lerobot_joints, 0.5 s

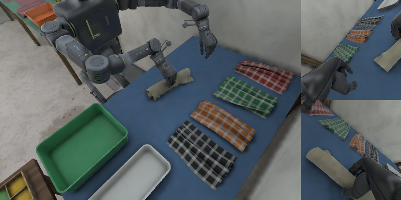R joints 82 3 -97 88 41 -85 97, 500 80 46, 2 0 -100, 99 -11 2, 34, tips 17 8 124, 21 57 127, 4 55 126, -13 53 123, -28 80 109. L joints 68 58 -62 90 75 -59 3, 566 316 108, 0 0 -100, -91 42 0, 14, tips 15 -26 124, 15 -67 126, 6 -43 74, -10 -41 66, -22 -39 59. Torso joints 272. Base. Camera 918 -437 740, -48 39 -79, 74 66 -12
{"right_j1.pos": 82.4, "right_j2.pos": 3.3, "right_j3.pos": -97.2, "right_j4.pos": 87.8, "right_j5.pos": 40.9, "right_j6.pos": -84.8, "right_j7.pos": 96.7, "right_grip.pos": 35, "right_thumb_x.pos": 17.0, "right_thumb_y.pos": 7.6, "right_thumb_z.pos": 124.5, "right_index_x.pos": 21.3, "right_index_y.pos": 56.9, "right_index_z.pos": 126.5, "right_middle_x.pos": 4.0, "right_middle_y.pos": 55.4, "right_middle_z.pos": 125.9, "right_ring_x.pos": -13.2, "right_ring_y.pos": 52.9, "right_ring_z.pos": 122.5, "right_little_x.pos": -27.8, "right_little_y.pos": 79.6, "right_little_z.pos": 109.1, "left_j1.pos": 67.6, "left_j2.pos": 58.4, "left_j3.pos": -61.8, "left_j4.pos": 89.7, "left_j5.pos": 75.0, "left_j6.pos": -58.7, "left_j7.pos": 2.6, "left_grip.pos": 14, "left_thumb_x.pos": 14.9, "left_thumb_y.pos": -26.3, "left_thumb_z.pos": 124.3, "left_index_x.pos": 15.4, "left_index_y.pos": -66.7, "left_index_z.pos": 125.7, "left_middle_x.pos": 6.5, "left_middle_y.pos": -43.3, "left_middle_z.pos": 74.3, "left_ring_x.pos": -9.7, "left_ring_y.pos": -40.6, "left_ring_z.pos": 65.8, "left_little_x.pos": -21.5, "left_little_y.pos": -39.3, "left_little_z.pos": 59.3, "t1.pos": 272.5, "forward.pos": 0.0, "left.pos": 0.0, "turn_left.pos": 0.0}

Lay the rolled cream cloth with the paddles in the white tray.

{"right_j1.pos": 84.5, "right_j2.pos": 3.3, "right_j3.pos": -96.8, "right_j4.pos": 88.5, "right_j5.pos": 43.0, "right_j6.pos": -85.5, "right_j7.pos": 96.6, "right_grip.pos": 20, "right_thumb_x.pos": 16.3, "right_thumb_y.pos": 32.9, "right_thumb_z.pos": 121.4, "right_index_x.pos": 20.4, "right_index_y.pos": 44.3, "right_index_z.pos": 122.1, "right_middle_x.pos": 4.0, "right_middle_y.pos": 47.4, "right_middle_z.pos": 122.9, "right_ring_x.pos": -12.3, "right_ring_y.pos": 48.4, "right_ring_z.pos": 120.6, "right_little_x.pos": -27.9, "right_little_y.pos": 78.1, "right_little_z.pos": 109.1, "left_j1.pos": 67.6, "left_j2.pos": 58.4, "left_j3.pos": -61.8, "left_j4.pos": 89.7, "left_j5.pos": 75.0, "left_j6.pos": -58.6, "left_j7.pos": 2.6, "left_grip.pos": 14, "left_thumb_x.pos": 15.0, "left_thumb_y.pos": -26.8, "left_thumb_z.pos": 125.0, "left_index_x.pos": 15.2, "left_index_y.pos": -66.9, "left_index_z.pos": 125.7, "left_middle_x.pos": 5.7, "left_middle_y.pos": -43.4, "left_middle_z.pos": 74.1, "left_ring_x.pos": -9.8, "left_ring_y.pos": -40.6, "left_ring_z.pos": 65.1, "left_little_x.pos": -21.3, "left_little_y.pos": -39.3, "left_little_z.pos": 59.4, "t1.pos": 272.8, "forward.pos": 0.1, "left.pos": 0.0, "turn_left.pos": 0.0}
